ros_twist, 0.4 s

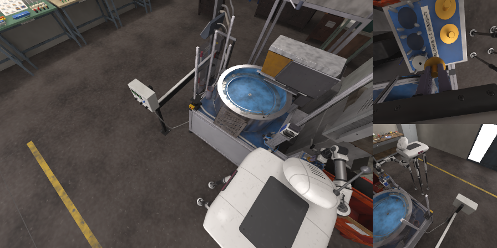R 675 -236 111, -1 0 -100, -100 -4 1, 13. Base. Camera -214 325 1235, 34 33 -88, 68 -73 -1

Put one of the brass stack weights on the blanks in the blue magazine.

twist: {linear: {x: 0.085, y: 0.008, z: 0.000}, angular: {x: -0.01, y: 0.00, z: 0.00}}
gripper: {position: 0.000}
cmd_vel: {linear: {x: 0.000, y: 0.000}, angular: {z: 0.000}}
